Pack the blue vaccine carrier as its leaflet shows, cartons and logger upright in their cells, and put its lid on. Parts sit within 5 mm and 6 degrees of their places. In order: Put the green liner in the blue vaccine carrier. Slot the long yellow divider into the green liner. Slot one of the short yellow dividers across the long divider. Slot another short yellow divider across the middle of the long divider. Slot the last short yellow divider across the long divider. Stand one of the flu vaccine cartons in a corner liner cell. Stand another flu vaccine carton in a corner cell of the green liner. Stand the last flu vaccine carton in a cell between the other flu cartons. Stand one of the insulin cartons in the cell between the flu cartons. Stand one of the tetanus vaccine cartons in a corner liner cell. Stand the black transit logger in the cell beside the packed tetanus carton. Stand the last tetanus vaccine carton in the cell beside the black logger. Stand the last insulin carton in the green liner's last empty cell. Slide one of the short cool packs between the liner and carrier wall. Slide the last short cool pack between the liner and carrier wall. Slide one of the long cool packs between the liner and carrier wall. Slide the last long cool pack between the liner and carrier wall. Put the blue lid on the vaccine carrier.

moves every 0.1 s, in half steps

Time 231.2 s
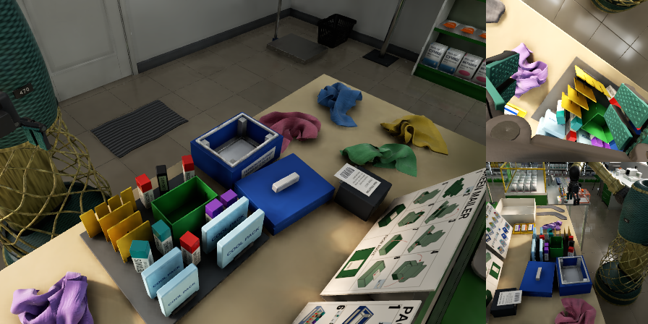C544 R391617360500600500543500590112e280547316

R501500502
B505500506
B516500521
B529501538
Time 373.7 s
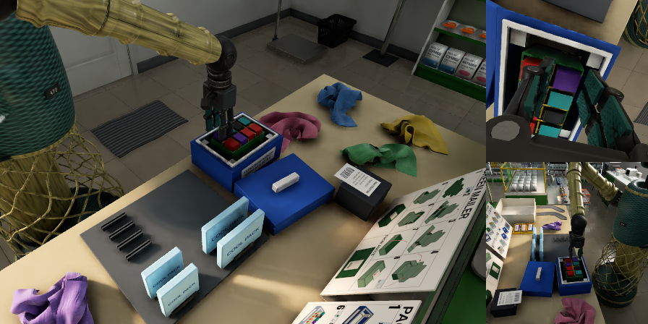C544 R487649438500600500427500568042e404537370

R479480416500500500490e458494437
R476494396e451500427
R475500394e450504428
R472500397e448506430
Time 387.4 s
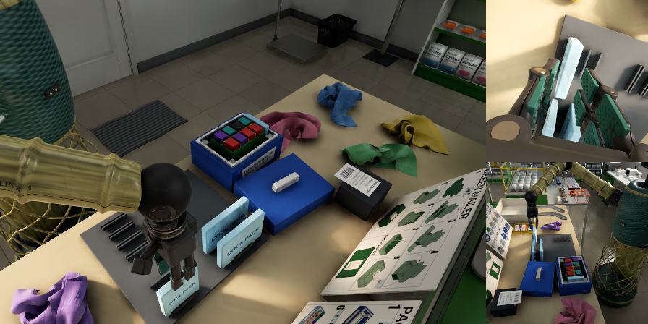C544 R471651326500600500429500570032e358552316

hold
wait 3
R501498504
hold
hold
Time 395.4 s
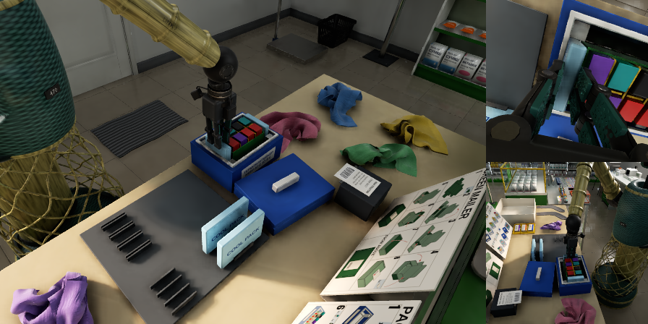C544 R487654430498600499568502573020e400522395

hold
hold
hold
R500498500500500500510
R500498500500500500506
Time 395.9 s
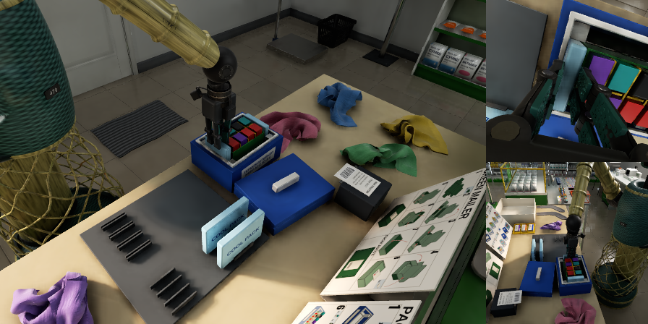C544 R486654430499600499568502573020e400522395

hold
hold
R500498500
R499480498
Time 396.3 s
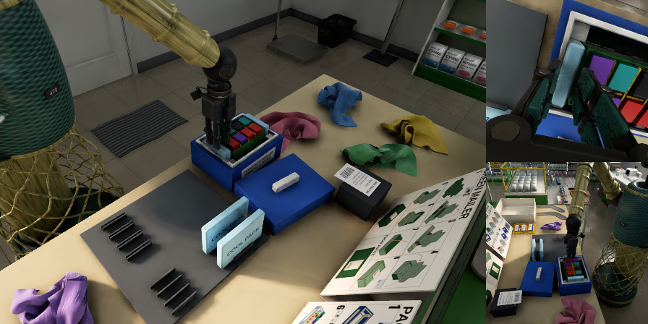C544 R486653430498600499568502573026e400521395

R502464488500496500500
R508466460500476500500
R512478428500456500506e489516418
R517492407500444500500e492530398
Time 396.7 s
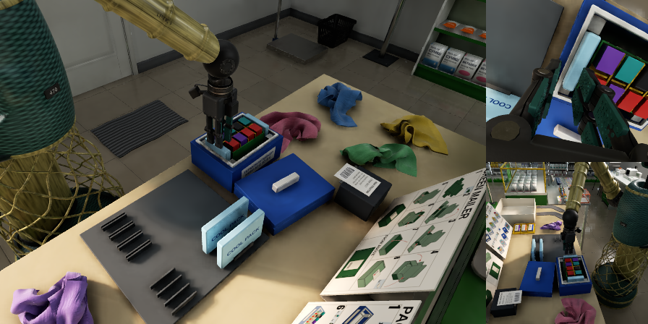C544 R488647422499600499555501584031e397521386

R518502398500440500500
R518502400501440502500
R519502402500440500500
R518504400500440500500
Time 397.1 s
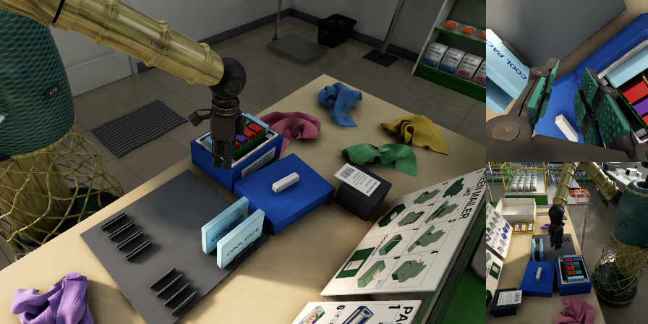C544 R492647400499600499513501599032e394530365

R518504398500440500500e486548415
R518500400500440500500e483550419
R518502400500442500500e484550429
R518502400500440500500e485550435
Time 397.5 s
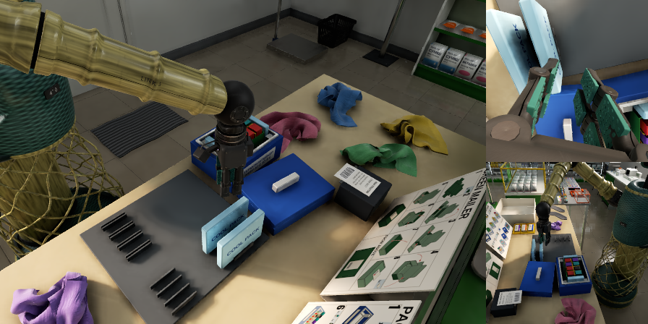C544 R496648378499600500469500595032e391541348

R519502402500440500500e485548441
R517504413499444498500e489544451
R512506428499452498500
R507512454500470500500
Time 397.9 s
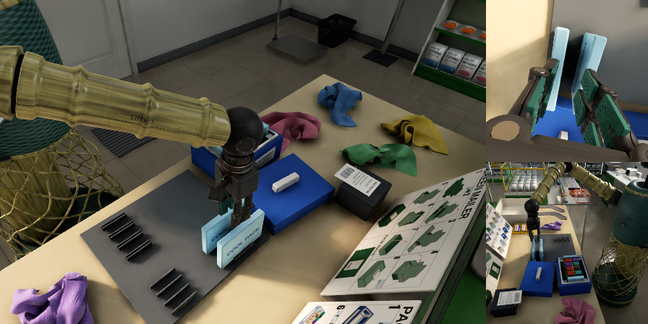C544 R499649359500600501433499574032e388550337

R506514476
R501512493498498501500
hold
hold
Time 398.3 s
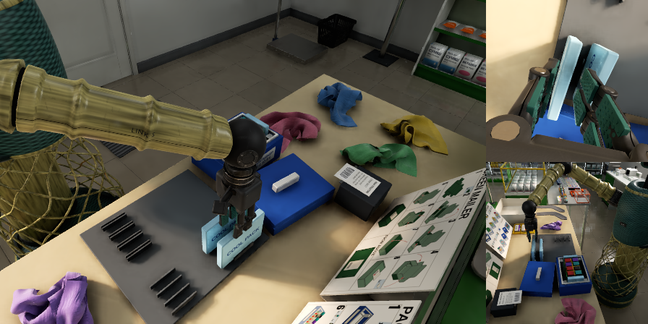C544 R500651356499600500429499571032e389553335

hold
hold
hold
hold
R499516498
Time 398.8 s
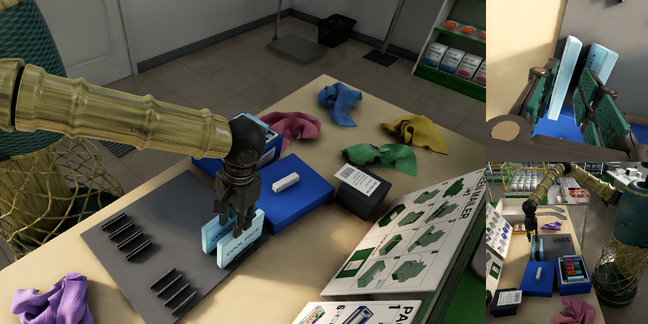C544 R500651356499600500429499571032e389552336

R499536498
R499544498502498499500
R500536500
R498524501
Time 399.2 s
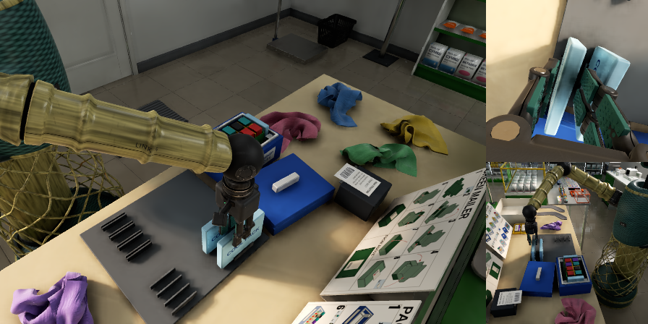C544 R500660355499600501429499570032e391556335

R501514502e503510497
R501506502e500508496
hold
hold
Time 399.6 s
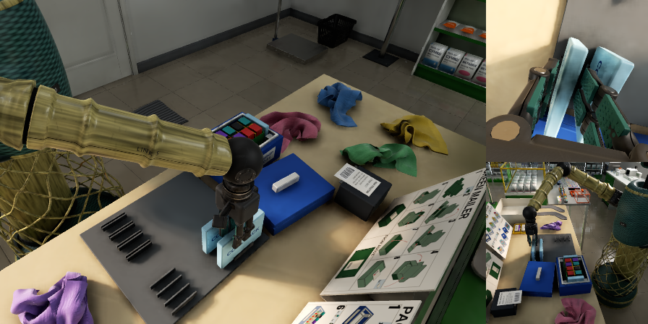C544 R500661355500600501429499570032e391557334

R499500503500500500478
hold
hold
R500498500
R500496500
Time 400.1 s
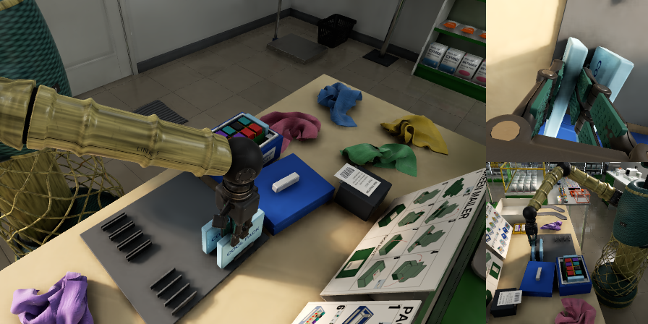C544 R500661355499600501429499570020e391557334

R500482500
R500462500
R501434502
R499412503e480468504
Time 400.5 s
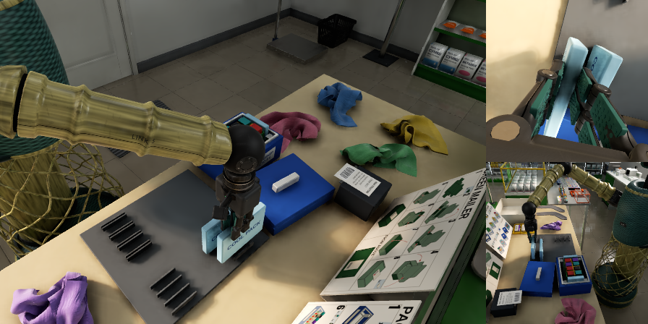C544 R500652355499600501429499570020e389554335

R499402509e479464506
R497400519e481460512
R495410541e485458521
R491422564e490458528
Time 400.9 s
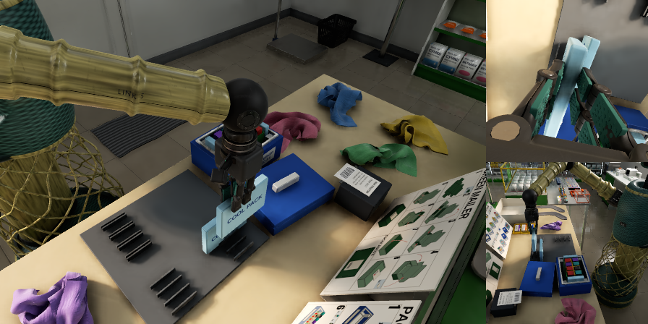C544 R499632361500600501429499570020e385545338

R488446584e497462531
R487466596e504466533
R484486601e509472533
R485494603500498500500e511476534
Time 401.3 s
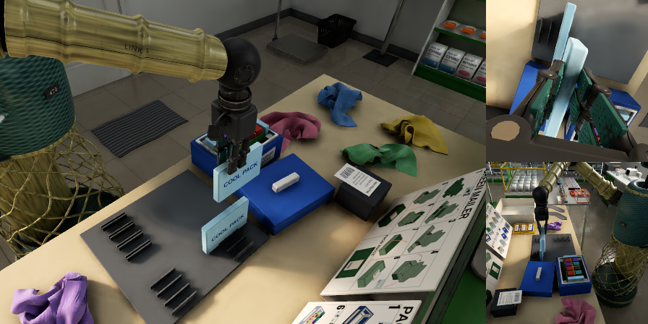C544 R496626381499600500429499570020e385538345

R485496603e513478538
R485498603e514480540
R483498604e516480541
R485498603e517480543
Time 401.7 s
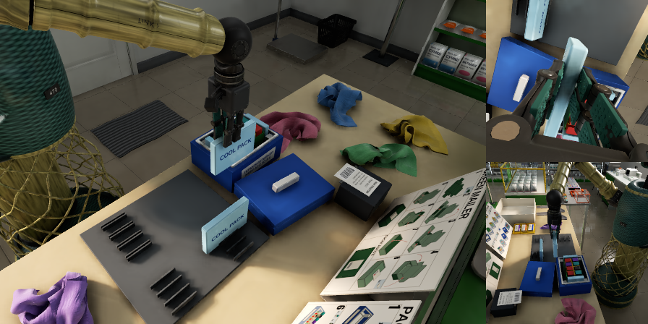C544 R493626404500600500428500569020e389533354

R484496601e516480545
R482498602500498500500e517482549
R483496604e518482551
R485498603
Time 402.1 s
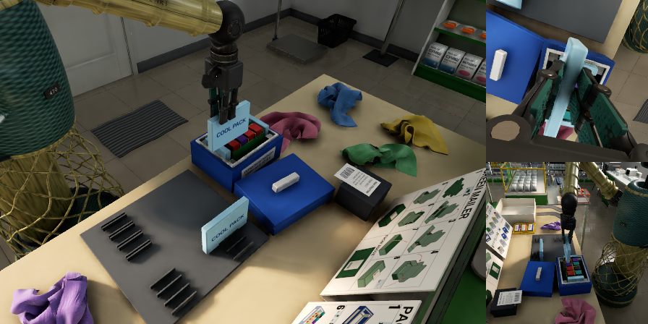C544 R489626426500600499428500569020e393529365

R485498603
R484498601502498499500
R487500591e519494546
R487504576
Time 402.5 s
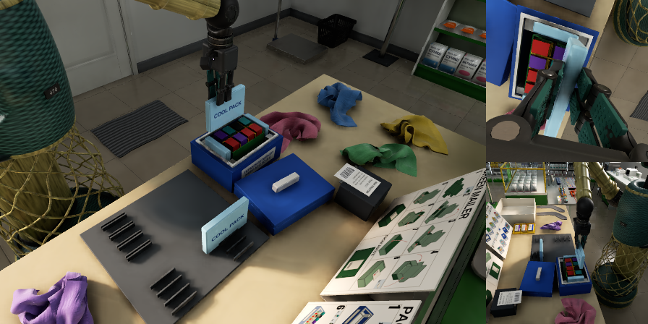C544 R486626447500600500427500568020e397526377

R492512551
R496514527
R498510512
R499502503
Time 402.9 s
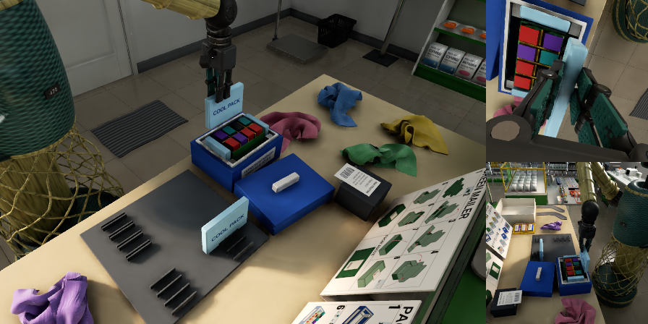C544 R486629452500600500427500568020e400526382

hold
hold
R500500500
R500504500502500499500
R499508498
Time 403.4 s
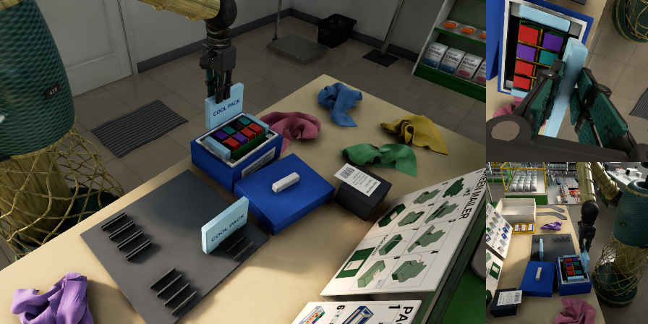C544 R486629452500600501427500568020e400526382

R501508497501500497500
R502508499
R501508502500500500500
R501510502499500503500
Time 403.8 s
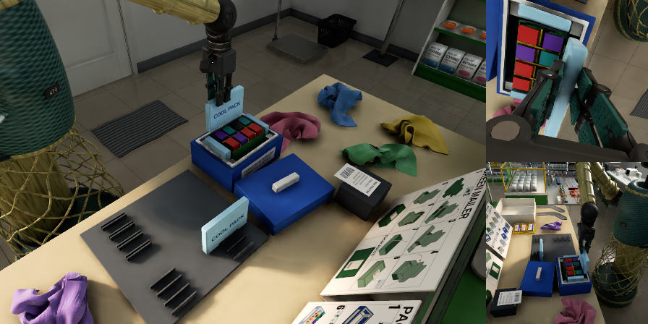C544 R486632452500600501427500568020e400527381

R501510502497500503500
R501508502
R501508504498500501500
R501508502498500501500
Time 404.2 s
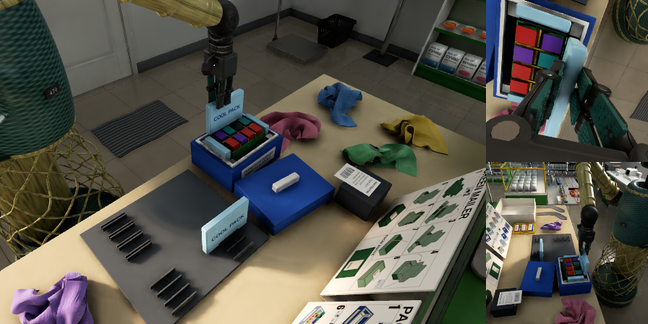C544 R486634452498600499427500568020e402528383

R501508502496500501500
R501508504497500503500
R501510504497500503500
R503510503
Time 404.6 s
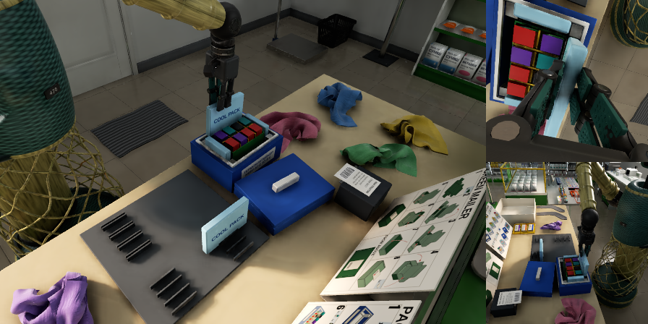C544 R487636452496600497427500568020e404529386

R501510502498500501500
R499508503e509510501
R499508503e508510499
R501508502
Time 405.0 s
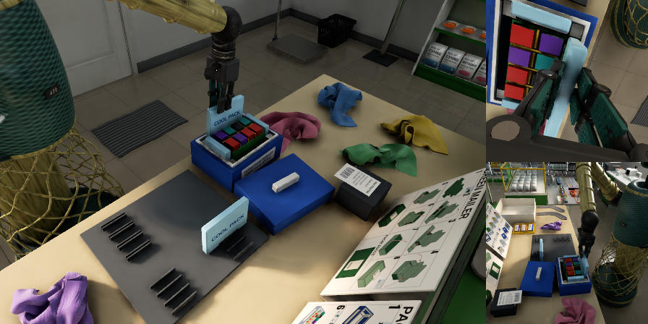C544 R487639453496600496427500568020e406530386

R503508501
R504506505
R504508505
R501508504
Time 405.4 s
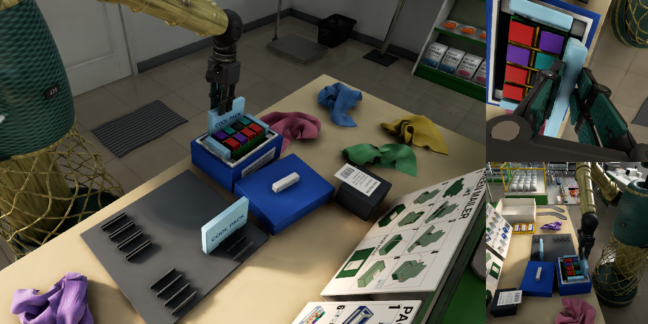C544 R488641453496600496427500568020e407531387

R498508501
R498506501500500500500
hold
hold
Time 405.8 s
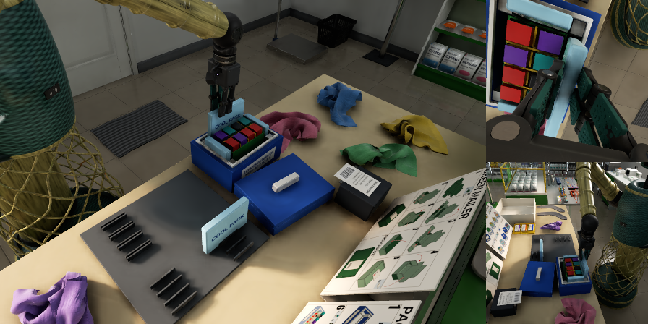C544 R488643454495600495427500568020e407532388

hold
R493512494505500496500
R489530489510500494500
R490540491510500494500
